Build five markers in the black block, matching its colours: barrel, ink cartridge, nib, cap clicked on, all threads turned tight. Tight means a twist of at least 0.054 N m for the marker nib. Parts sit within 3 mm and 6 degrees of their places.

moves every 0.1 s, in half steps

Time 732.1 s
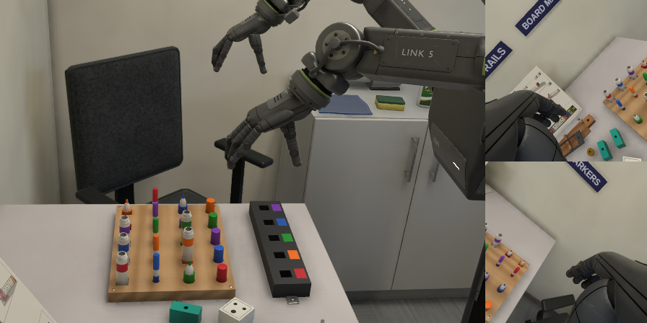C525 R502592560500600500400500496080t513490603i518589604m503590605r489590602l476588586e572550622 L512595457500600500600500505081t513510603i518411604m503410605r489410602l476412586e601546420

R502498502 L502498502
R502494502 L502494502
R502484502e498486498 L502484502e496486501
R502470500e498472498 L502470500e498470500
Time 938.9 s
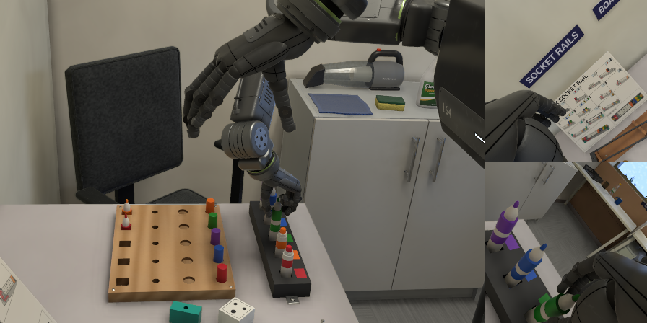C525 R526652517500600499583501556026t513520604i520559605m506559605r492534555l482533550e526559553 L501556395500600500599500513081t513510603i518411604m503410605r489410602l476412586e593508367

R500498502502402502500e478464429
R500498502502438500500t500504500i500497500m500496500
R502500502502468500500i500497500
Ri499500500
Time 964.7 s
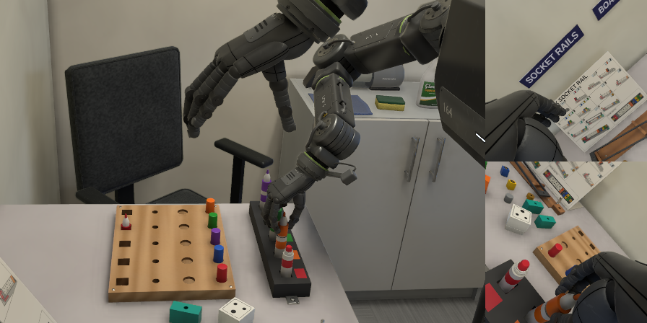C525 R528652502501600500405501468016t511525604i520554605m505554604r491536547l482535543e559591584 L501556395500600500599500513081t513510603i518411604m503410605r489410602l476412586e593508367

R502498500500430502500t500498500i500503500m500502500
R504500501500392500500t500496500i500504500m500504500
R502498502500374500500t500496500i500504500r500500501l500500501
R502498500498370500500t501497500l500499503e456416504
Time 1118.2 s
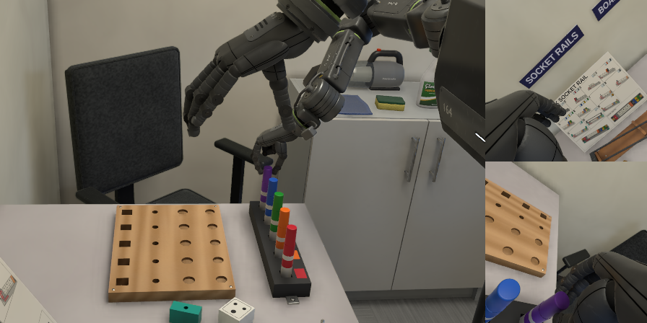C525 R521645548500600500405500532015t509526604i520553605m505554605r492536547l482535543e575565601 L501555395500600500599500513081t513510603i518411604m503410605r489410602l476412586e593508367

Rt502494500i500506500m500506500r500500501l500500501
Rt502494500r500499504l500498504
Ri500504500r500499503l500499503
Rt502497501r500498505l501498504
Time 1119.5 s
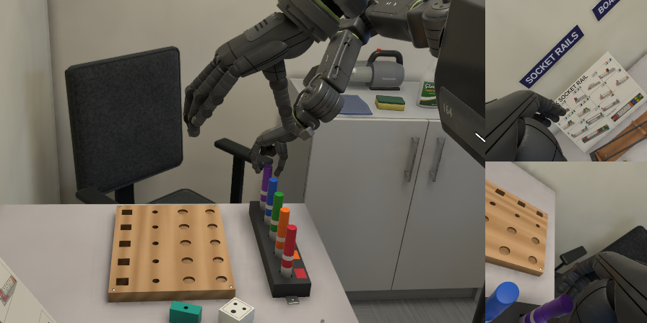C525 R521645548500600500406500535028t512518605i520559605m505559605r492534556l482533550e574565600 L501555395500600500599500513081t513510603i518411604m503410605r489410602l476412586e593508367

R502498500500456500500
R502496500500420500500
R504496499500390500500
R504494501500382500500
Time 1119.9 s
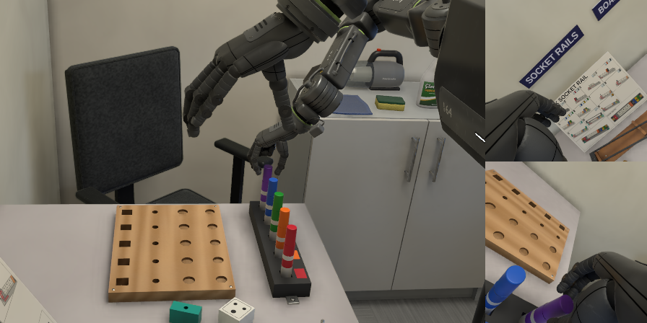C525 R521645548501600500400501506028t512518605i520559605m505559605r492534556l482533550e581562603 L501555395500600500599500513081t513510603i518411604m503410605r489410602l476412586e593508367

R504494501498394500500
R500492500498408500500
R498492500498416502500
R498492500498420502500
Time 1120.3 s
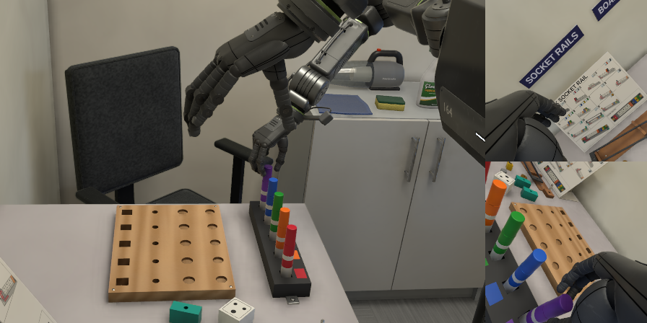C525 R522644548502600501415502447028t512518605i520559605m505559605r492534556l482533550e586559604 L501555395500600500599500513081t513510603i518411604m503410605r489410602l476412586e593508367

R500492500498422502500
R501480494496432503500
R502464486496444501500
R505444461498454500500
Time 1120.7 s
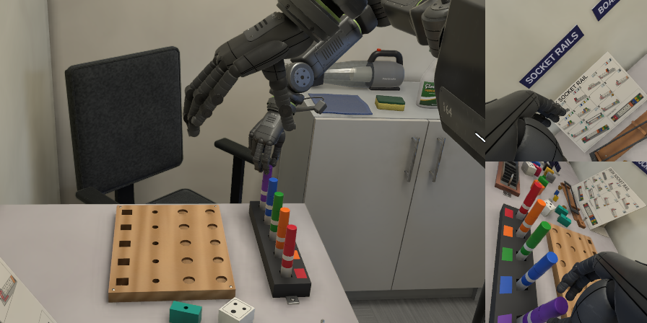C525 R522641548500600500448500415028t512518605i520559605m505559605r492534556l482533550e584559604 L501555395500600500599500513081t513510603i518411604m503410605r489410602l476412586e593508367

R510434431500458500500
R515438400500458500500
R518448381500458500500
R520460371500458500500
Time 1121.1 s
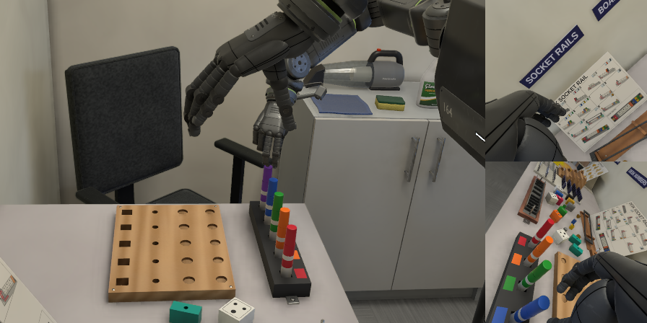C525 R524631534500600500471500404028t512518605i520559605m505559605r492534556l482533550e579560603 L501555395500600500599500513081t513510603i518411604m503410605r489410602l476412586e593508367

R520468367500460500500e407526465
R518490369498460500500e397528455
R517514375498460500500
R515554400498460500500
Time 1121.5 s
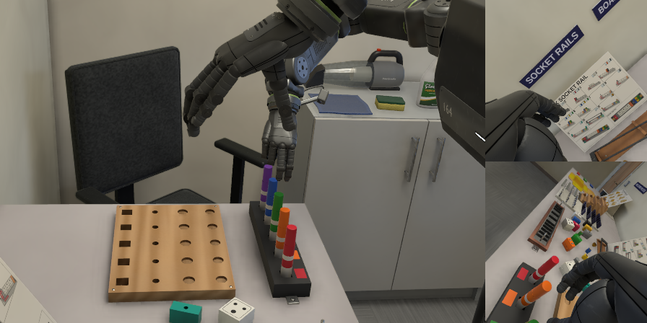C525 R526629511500600500495500400028t512518605i520559605m505559605r492534556l482533550e562565595 L501555395500600500599500513081t513510603i518411604m503410605r489410602l476412586e593507367

R512584431500460500500
R510588462500460500500
R505570483498460500500
R503540495498472500500
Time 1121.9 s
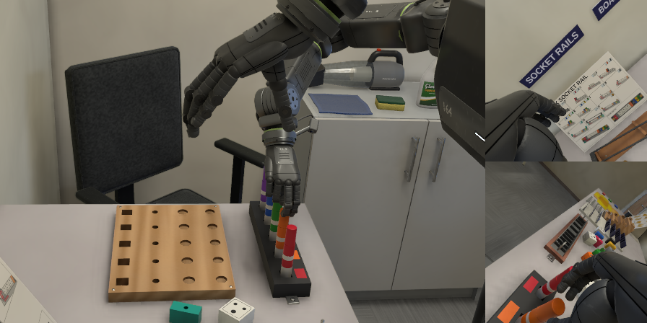C525 R528642502500600500519500402028t512518605i520559605m505559605r492534556l482533550e552573587 L501556395500600500599500513081t513510603i518411604m503410605r489410602l476412586e593507367

hold
hold
R502500502t500503500i500499501m500499501
Rt500506500i500493501m500493501
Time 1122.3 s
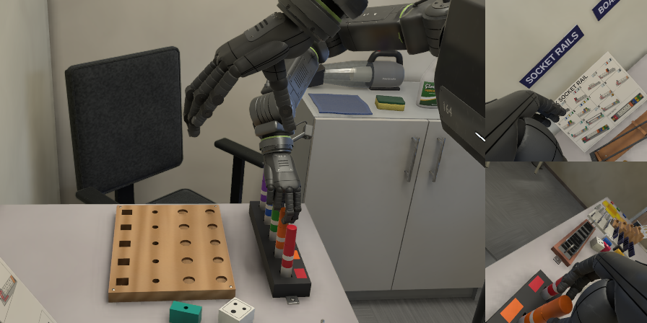C525 R528644502500600500525500403028t512519605i520559605m505559605r492534556l482533550e551575585 L501555395500600500599500513081t513510603i518411604m503410605r489410602l476412586e593507367

Rt500506500i500495500m500491500
Rt500506500i500493500m500494500
Rt500505500i500495500m500496500
Rt500503499i499497499m500499499
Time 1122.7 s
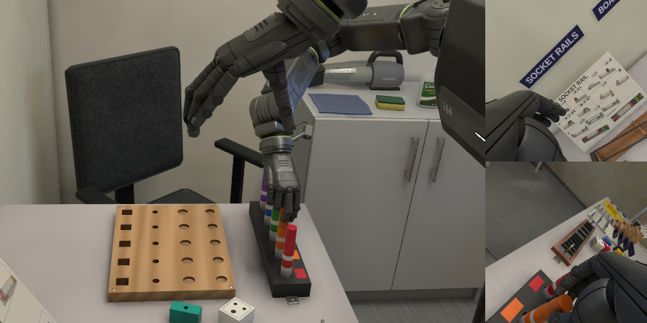C525 R528645502500600500525500403015t513525605i521552606m505552606r492534556l482533550e551575585 L501555395500600500599500513081t513510603i518411604m503410605r489410602l476412586e593507367

R502500500500498500500t501506498i499497498m500497498r500500498l500500498
Rt501507497i499497498m500496498l501500498
R502498500t501508498r500500497
R502494500i499496499l501500498
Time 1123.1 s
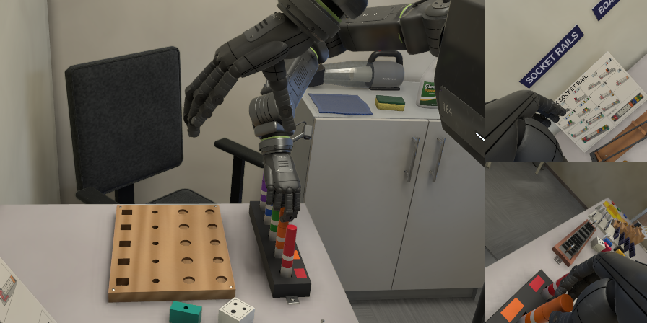C525 R528645502500600500526500403013t513526604i520552605m505551605r492534554l482533549e551575585 L501555395500600500599500513081t513510603i518411604m503410605r489410602l476412586e593507367

R502492500t501508498r500500498
R502492500m500496498r500500498l500500498
Rt501509498i499495499m500495498r500500498l500500498
Rr500500498
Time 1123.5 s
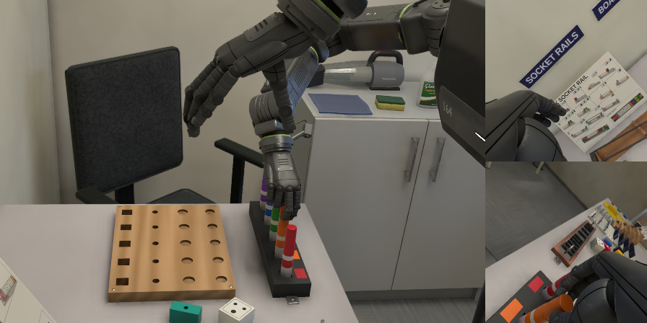C525 R528644502500600500526500403013t513526604i520552605m505551605r492534551l483533547e551574585 L501555395500600500599500513081t513510603i518411604m503410605r489410602l476412586e593507367

Rr500500498l500500498
Rt501509497r499500498
Rt501510497r499500498l500501498
R502500502500506502500t501512496i499494498m500494498r500501498
R502504502500516502500t501513496
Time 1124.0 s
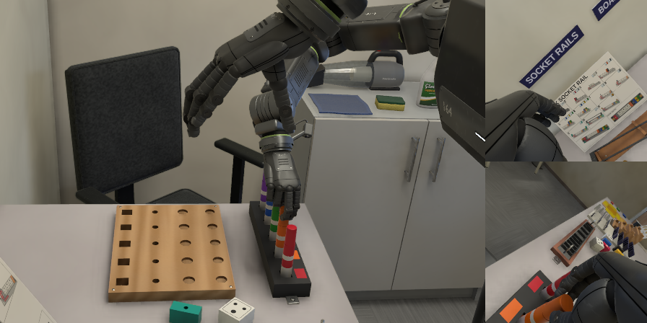C525 R528644502500600500524500403012t512526604i520551605m505551605r492534548l482534543e551574586 L501555395500600500599500513081t513510603i518411604m503410605r489410602l476412586e593507367

R502506502500532500500i499493498m500493497r500501499l500501499
R504506499500552500500r500501499
R504504499500574500500t503513496
R504502499500598500500t504514496r500501499e549530524
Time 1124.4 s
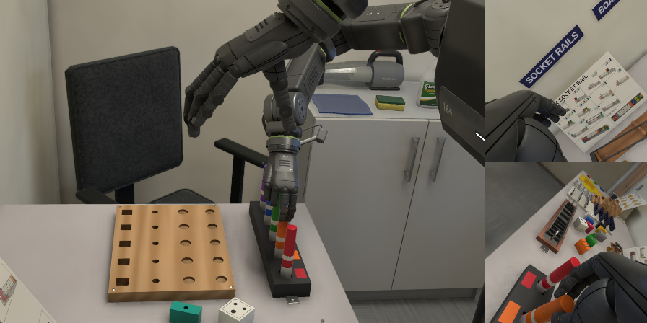C525 R528645502500600501492501400012t510526604i520550605m505552605r492535547l482535543e554574588 L501555395500600500599500513081t513510603i518411604m503410605r489410602l476412586e593507367

R504500499500618500500i499495498m499492496
R502500500500632500500
R498498500498632502500t507514496
R496496501497618505500
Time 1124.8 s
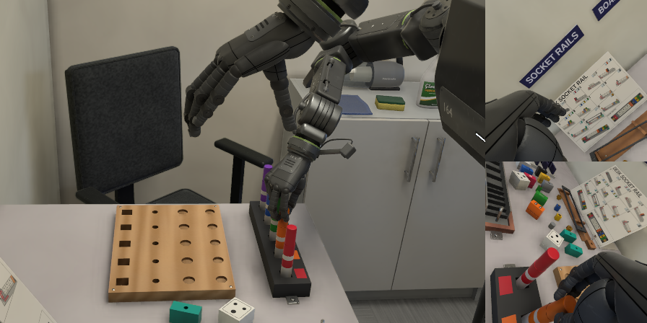C525 R528645502502600501428502431010t509527604i519547604m505554605r492536547l482535543e562583590 L501555395500600500599500513081t513510603i518411604m503410605r489410602l476412586e593508367

R496496501497596505500t506508498i500499500m500493498
R498496500499574504500t498501500i500502501m500498500
R500498502500556502500t493497500i501503501m500501500
R502500502500540502500t493495500i500504500
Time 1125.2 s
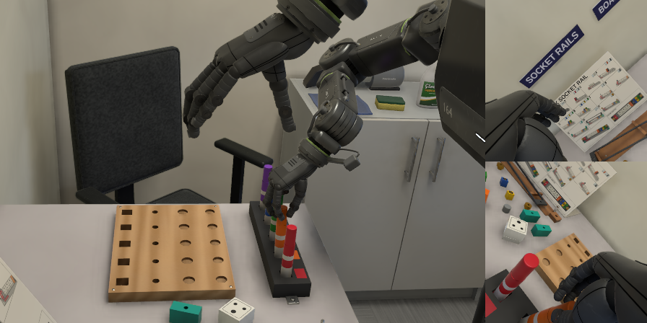C525 R528645502500600500407500464009t512529604i520548604m505553606r492536547l482535543e563593585 L501556395500600500599500513081t513510603i518411604m503410605r489410602l476412586e593508367

R503500504500526500500t495495500i500504500m500502500
Ri500504500m500502499
Rt501493500i500508501m500506499r500499501l500500501
Rt503494501m500505500r500498505l500499502
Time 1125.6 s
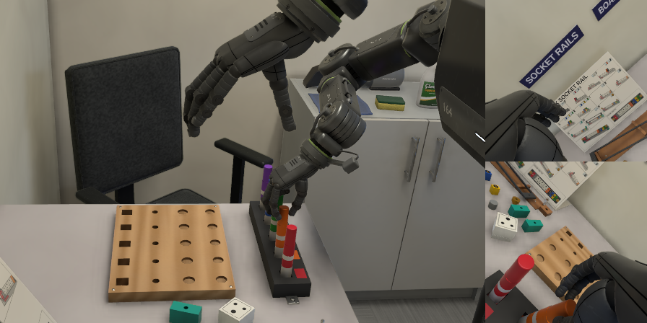C525 R528645502500600499403500476022t508522604i520555605m505558605r492535547l482535543e563595583 L501555395500600500599500513081t513510603i518411604m503410605r489410602l476412586e593508367

Rt504496500i500506500m500503500r500499504l500498505
Rt503498500i500503500r500499506l500499503
Rt502499500
Rt502500500r500500504l500500501
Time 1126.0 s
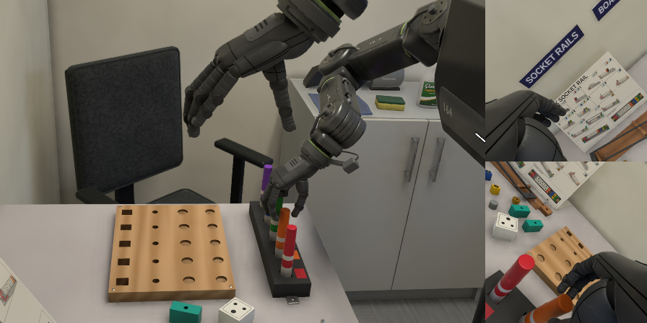C525 R528645502500600500403500475028t511519604i520559605m505560605r492534554l482533547e563595583 L501555395500600500599500513081t513510603i518411604m503410605r489410602l476412586e593508367

Rr500500502
Rt501500500
Rl501500501
Rl501500503
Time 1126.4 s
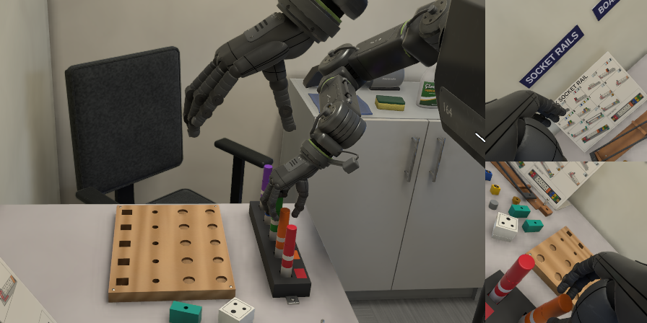C525 R528645502500600500403500475028t513519604i520559605m505560605r492534555l482533548e563595583 L501555395500600500599500513081t513510603i518411604m503410605r489410602l476412586e593508367

Rl500500501
Rl500500501
Rl500500501
hold
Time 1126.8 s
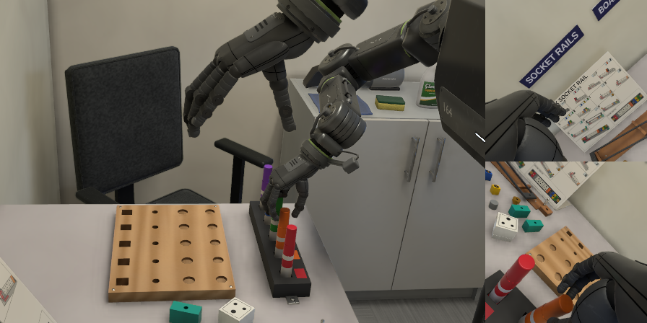C525 R528645502500600500403500475028t513519604i520559605m505560605r492534555l482533550e563595583 L501555395500600500599500513081t513510603i518411604m503410605r489410602l476412586e593508367

R502498500500496500500
R502498500502472500500
R502496500502442500500
R502496502502406500500
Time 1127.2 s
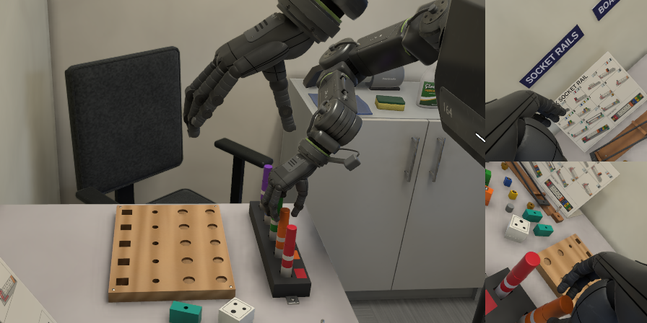C525 R528645502500600501407501462028t513519604i520559605m505560605r492534555l482533550e563593585 L501556395500600500599500513081t513510603i518411604m503410605r489410602l476412586e593508367

R502496502500384500500e495418541
R502494502498384500500
R500490502496400501500
R498486500496424501500
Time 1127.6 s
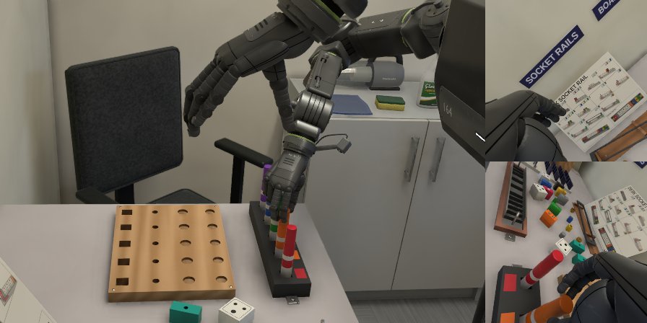C525 R528644502500600501449501414028t513519604i520559605m505560605r492534555l482533550e561581591 L501555395500600500599500513081t513510603i518411604m503410605r489410602l476412586e593508367

R498482500496444501500
R501472496498454500500
R503462491500458500500
R506456477500458500500
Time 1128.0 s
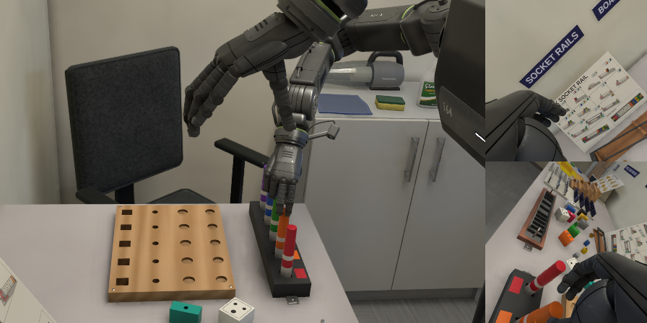C525 R528639501499600500481500402028t513519604i520559605m505560605r492534555l482533550e558576591 L501555395500600500599500513081t513510603i518411604m503410605r489410602l476412586e593508367

R508454462500458498500
R509468446500460498500
R509486435500460500500
R510514439500460500500
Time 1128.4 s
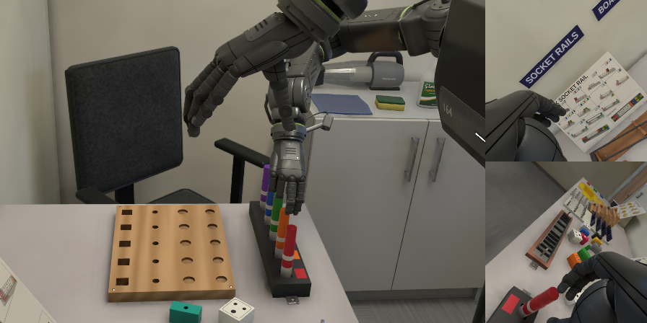C525 R529635492500600500505500400028t513519604i520559605m505560605r492534555l482533550e551576585 L501555395500600500599500513081t513510603i518411604m503410605r489410602l476412586e593508367

R508536452500458500500e452524445
R507548470500458500500
R505546485500460500500
R503536493500460500500
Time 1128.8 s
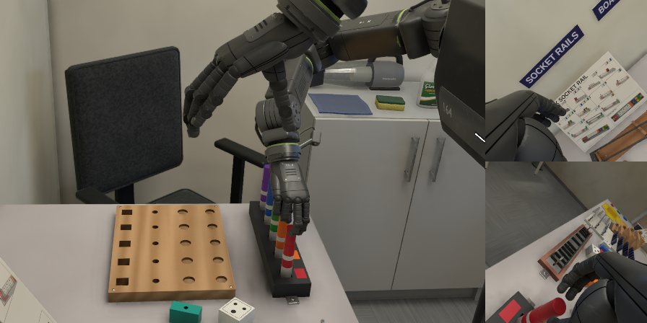C525 R530641487500600500526500404028t513519604i520559605m505560605r492534555l482533550e544580577 L501556395500600500599500513081t513510603i518411604m503410605r489410602l476412586e593508367

R502524498500462500500
R502512500500472500500
hold
hold
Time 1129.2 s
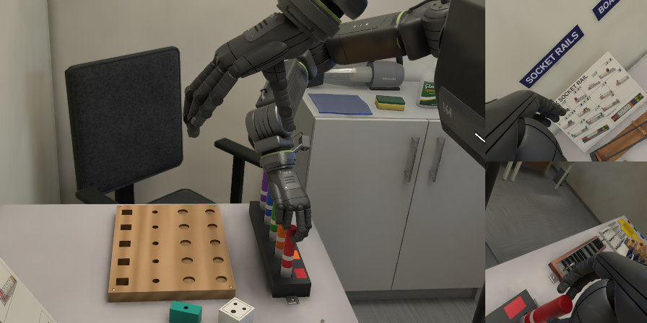C525 R530645487500600500543500410028t513519604i520559605m505560605r492534555l482533550e542582573 L501556395500600500599500513081t513510603i518411604m503410605r489410602l476412586e593508367

Rt500502500i500499500m500498500
Rt500508500i500493500m500492500
Rt500502500i500500501m501500500
Rt500506499i500498500m500498500r500500499l500500499
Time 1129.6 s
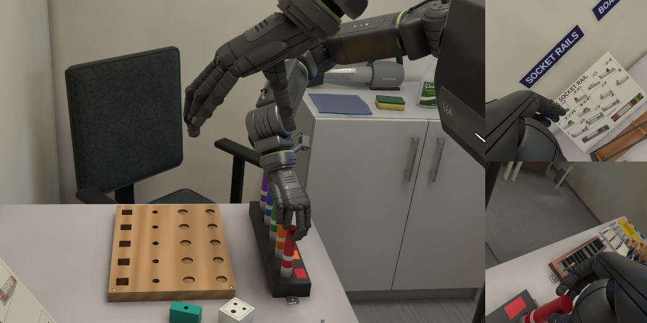C525 R530644487500600500543500410021t513523604i520557606m505556605r492534555l482533550e542582573 L501555395500600500599500513081t513510603i518411604m503410605r489410602l476412586e593508367

Rt500502500i500497500m500497500r500500501l501500500
Rt500503500i500494500
Rt500502500m500495500
Rt500503500i500496500m500496500
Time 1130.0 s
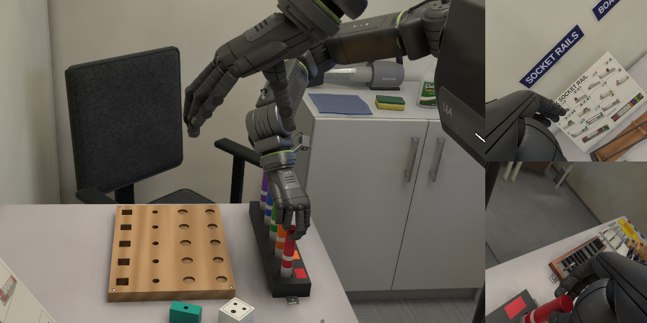C525 R530644487500600500543500410015t513525604i520552606m505553605r492534556l483533550e542582573 L501555395500600500599500513081t513510603i518411604m503410605r489410602l476412586e593508367

Rt500503499i500499499m500499499r500500499
Rt501508497i499497498m500498498r500500498l500500498
Rt501512496i499496498m500496498r500500497
R502496500t501510497l500500498
R502492500r500500498l500500498
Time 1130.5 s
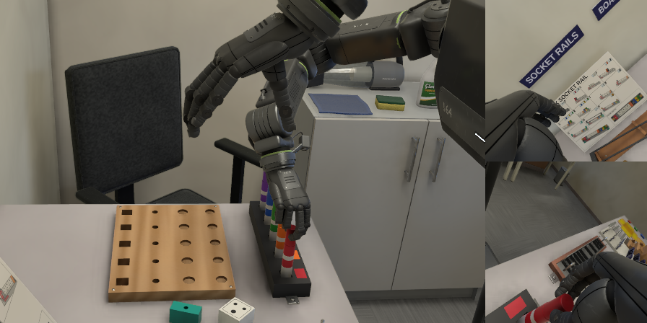C525 R530644487500600500543500410012t513527603i520552605m505553605r492534553l483533548e542582573 L501556395500600500599500513081t513510603i518411604m503410605r489410602l476412586e593508367

Ri499495499m500495498r500500498l500500498
Rr500500498l500500498
Rr500500498l500500498
hold
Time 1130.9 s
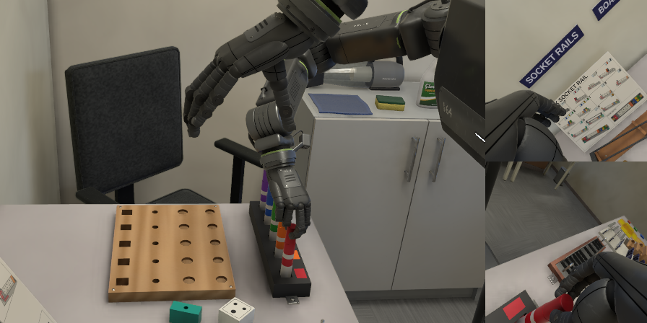C525 R530644487500600500543500410012t513527604i519552605m505552605r492533551l482533546e542582573 L501555395500600500599500513081t513510603i518411604m503410605r489410602l476412586e593508367

Rr499500498l500500498
hold
R502500502500506502500t501511497i499494498m500494498r500501498l500501498
R502506502500516500500t501512497
R502508502500534500500t501513496i499493497m500493497r500501499
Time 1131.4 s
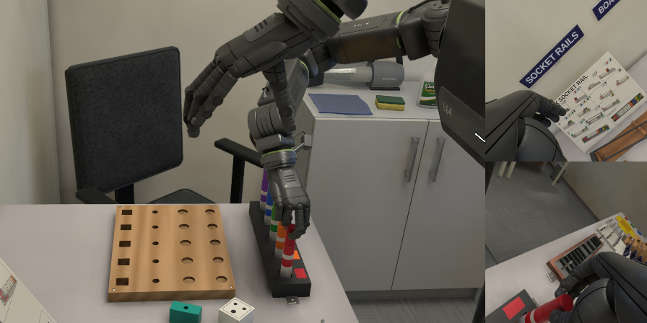C525 R530644487500600500540500408012t513527604i519551605m505552605r492534548l482534543e543582574 L501556395500600500599500513081t513510603i518411604m503410605r489410602l476412586e593508367

R502506502500554500500i499493498r500501499l500501499
R502502502500578502500t501513496
R504502501500604502500
R504500499498624500500
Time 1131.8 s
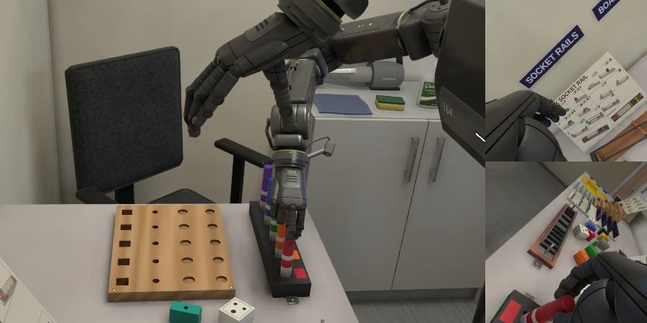C525 R530645487500600502501502400011t508527604i519550605m506553605r492535547l482535543e547583579 L501555395500600500599500513081t513510603i518411604m503410605r489410602l476412586e593508367

R504500499498636500500t507513496i500496499m499492497r499501499
R498498500496630503500
R496498501497614505500t508514496i500501500m499490496
R496498501497590505500t500505498i500501500m500496498
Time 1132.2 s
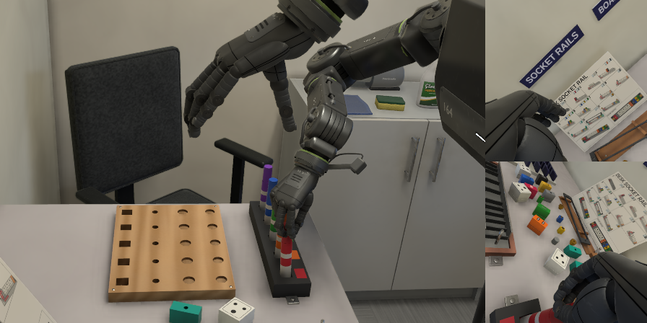C525 R530645486501600500429501430000t515538601i519547604m506550604r491536547l482535542e555594579 L501556395500600500599500513081t513510603i518411604m503410605r489410602l476412586e593508367

R498498502498570502500t493491502m501503501r501499500e511548468
R501498504500552502500t493489503i500501500m500504501
R501498504500538502500t495490502m500504501
R501500504500524500500t497493501i500503500m500503500
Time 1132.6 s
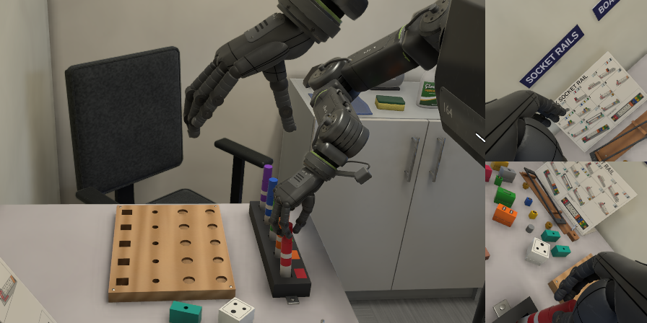C525 R530645486500600500411500455013t509527604i519548604m506555605r492535547l482535542e557601574 L501555395500600500599500513081t513510603i518411604m503410605r489410602l476412586e593508367

R502500502500512500500t499495500i500503500m500503500
Rt501494501i500509501m500506500r499500503l500498502
Rt502495500i500509501m499504500r500499503l500498504
Rt503496501m499502500r500499506l500499503
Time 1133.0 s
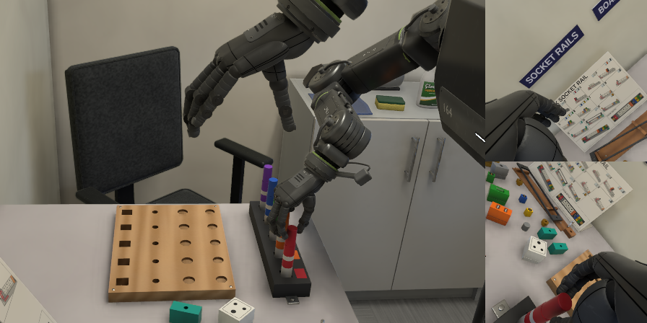C525 R530645487500600500409500458026t510520604i519557605m506560605r492534550l482533545e557602573 L501555395500600500599500513081t513510603i518411604m503410605r489410602l476412586e593508367

Rl501500505
Rt502499500i500502500l501500504
Rr500500502
Rr500500502
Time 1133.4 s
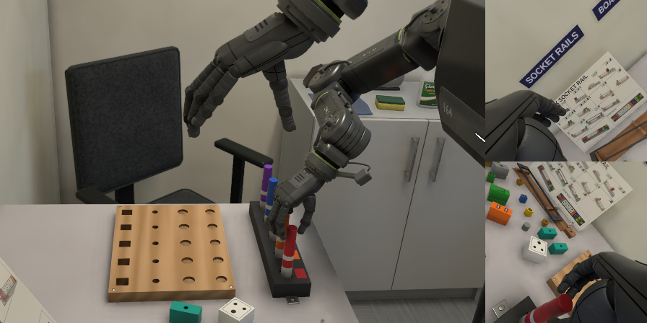C525 R530645487500600500409500458028t512519604i519560605m505560605r492534554l482533549e557602573 L501555395500600500599500513081t513510603i518411604m503410605r489410602l476412586e593508367

Rl500500501
hold
hold
R494484503500492500500t500497500i501502500m500502500
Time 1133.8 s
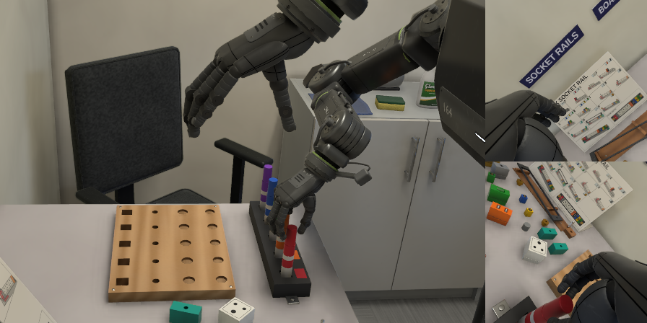C525 R530645487500600500409500458028t512519604i519560605m505560605r492534555l482533550e557602573 L501555395500600500599500513081t513510603i518411604m503410605r489410602l476412586e593508367

R483466505500482500500t500494500i500506500m500506500
R457438509500476500500
R433418514500472500500i500504500
R416402517500472500500m500501500
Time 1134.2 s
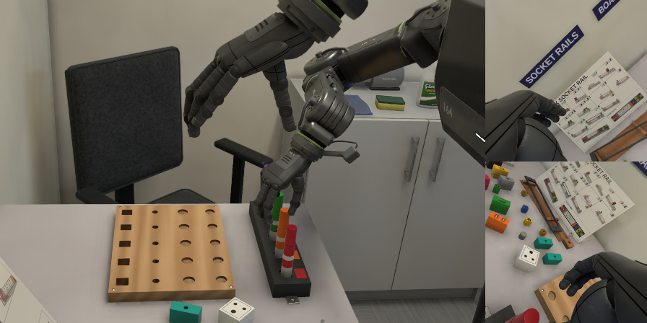C525 R524637488500600500415500447039t512514604i520565605m505566605r492534555l482533550e553596576 L501555395500600500599500513081t513510603i518411604m503410605r489410602l476412586e593508367

R406398518500472500500e458420517
R404400521500474500500e462422513
R406406518500474500500
R423430515500474500500
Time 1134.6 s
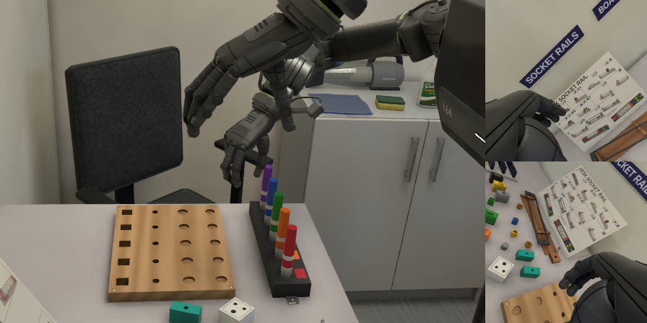C525 R505618491500600501426501433040t512513604i520566605m505566605r492534555l482533550e547583578 L501555395500600500599500513081t513510603i518411604m503410605r489410602l476412586e593508367

R443456512498474502500
R469480507
hold
R498496502500498500500
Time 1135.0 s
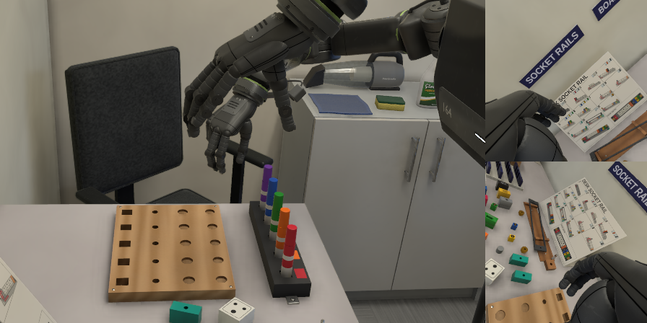C525 R499614492500600500433500426040t512513604i520566605m505566605r492534555l482533550e545579578 L501555395500600500599500513081t513510603i518411604m503410605r489410602l476412586e593508367

hold
hold
R502500500
hold
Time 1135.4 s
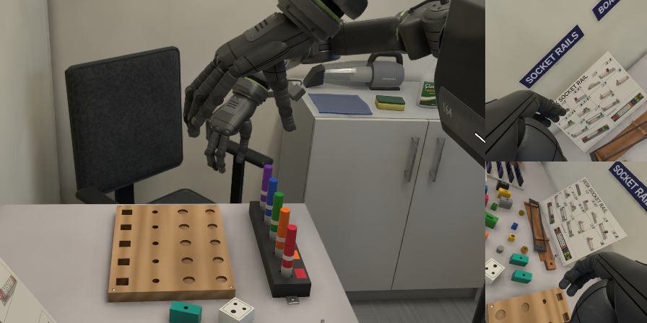C525 R499614492500600500433500426040t512513604i520566605m505566605r492534555l482533550e545579578 L501555395500600500599500513081t513510603i518411604m503410605r489410602l476412586e593508367

hold
hold
hold
hold
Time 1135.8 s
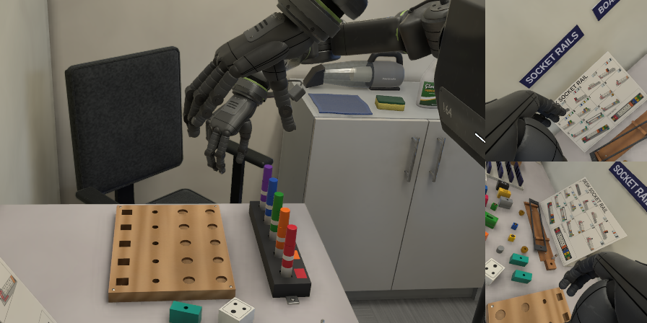C525 R499614492500600500433500426040t512513604i520566605m505566605r492534555l482533550e545579578 L501555395500600500599500513081t513510603i518411604m503410605r489410602l476412586e593508367

done
